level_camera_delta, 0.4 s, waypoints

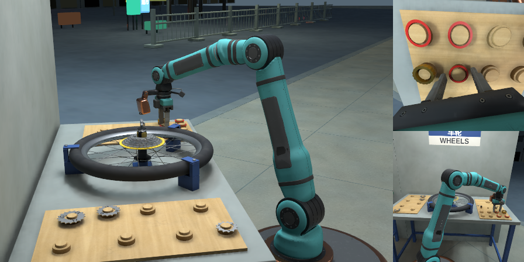R -145 568 2041, 0 100 0, 42 0 -91, 57. Camera 601, 0 28 96, 100 0 0

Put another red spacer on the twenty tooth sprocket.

R500501500500500500477
